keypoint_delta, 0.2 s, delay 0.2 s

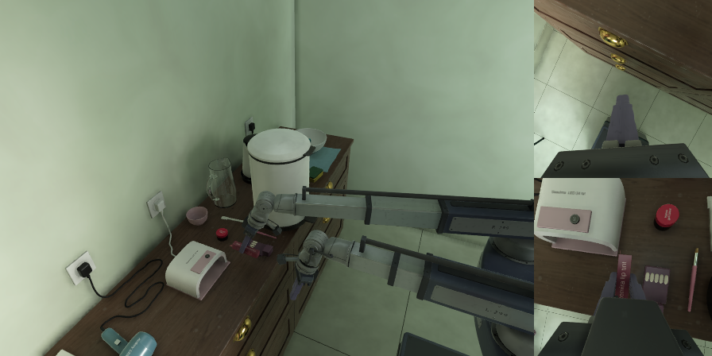R -138 944 919, -40 92 3, 39 14 91, 22. L 34 953 706, -29 96 -2, -8 0 100, 0. Camera 1020, -3 57 82, 100 5 0

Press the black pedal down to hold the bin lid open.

R569482528450457475435468467 L518499536498499508495499508
